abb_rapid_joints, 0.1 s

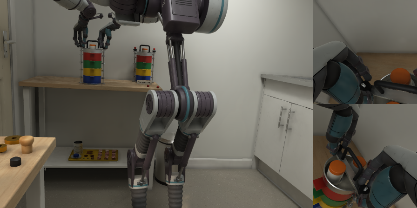R joints 125 16 -99 104 -119 58 -111, 684 226 1039, 0 10 -99, 85 52 5, 21, tips 22 37 153, 34 77 155, 9 78 155. L joints -22 116 41 121 56 -66 97, 701 374 1037, 9 -4 -99, -85 -53 -6, 22, tips 21 -35 153, 34 -77 155, 9 -78 154. Torso joints 445. Base. Camera -1094 407 1023, 93 -30 -20, -29 -95 7
T_ROB_R: MoveAbsJ [125.0,16.0,-98.8,103.7,-118.6,58.0,-110.9], vmax, fine, tool0;
T_ROB_R: g_MoveTo 20.7;
T_ROB_R: Set_thumb [21.7,36.7,153.5];
T_ROB_R: Set_index [33.6,77.4,154.8];
T_ROB_R: Set_middle [9.0,78.3,154.5];
T_ROB_L: MoveAbsJ [-22.2,116.0,40.9,120.9,56.4,-66.2,97.3], vmax, fine, tool0;
T_ROB_L: g_MoveTo 22.1;
T_ROB_L: Set_thumb [21.1,-35.0,153.4];
T_ROB_L: Set_index [34.1,-76.9,154.8];
T_ROB_L: Set_middle [9.4,-78.1,154.2];
Set_torso [445.0];
Set_base [0.0,0.0,0.0];

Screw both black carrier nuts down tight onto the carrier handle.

T_ROB_R: MoveAbsJ [125.0,16.0,-98.8,103.6,-118.6,58.0,-111.0], vmax, fine, tool0;
T_ROB_R: g_MoveTo 2.6;
T_ROB_R: Set_thumb [24.7,63.7,143.5];
T_ROB_R: Set_index [31.6,64.4,149.7];
T_ROB_R: Set_middle [8.0,66.3,148.5];
T_ROB_L: g_MoveTo 2.9;
T_ROB_L: Set_thumb [24.1,-66.0,142.4];
T_ROB_L: Set_index [32.1,-63.9,149.8];
T_ROB_L: Set_middle [8.4,-67.1,148.2];
Set_base [0.0,0.1,0.0];
